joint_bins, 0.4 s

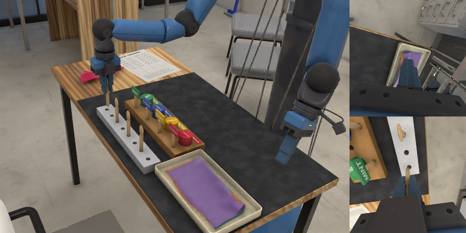R joints 6 28 73 0 -100 -94, 597 -269 119, 0 0 -100, 100 -4 0, 11. L joints 33 -7 127 10 -98 -112, 412 384 188, 40 6 -91, 90 12 41, 0. Torso joints 687. Base. Camera 1084 809 790, -50 -67 -56, -82 57 6

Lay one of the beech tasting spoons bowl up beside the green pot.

131 106 169 128 109 126 23 128 128 128 128 128 128 0 128 128 128 128
